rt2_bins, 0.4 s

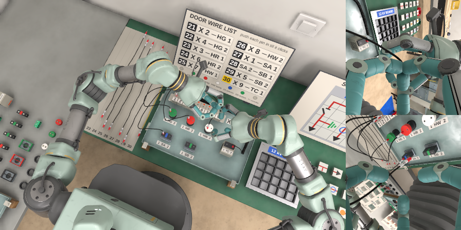R 456 -146 265, -1 59 -81, -86 -41 -30, 44, tips 0 -30 132, 26 15 132, -26 15 132. L 487 -117 335, 0 -85 -53, 43 -48 77, 0, tips 0 5 133, 6 -5 134, -9 -5 131. Base. Camera 191 -98 1196, 24 11 -96, 41 -91 0

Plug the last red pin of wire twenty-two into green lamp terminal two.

0 128 128 128 128 128 128 176 128 128 128 128 128 128 128 128 128 128 128 128 128 128 128 254 128 128 128 128 128 128 128 128 128 128 128 128
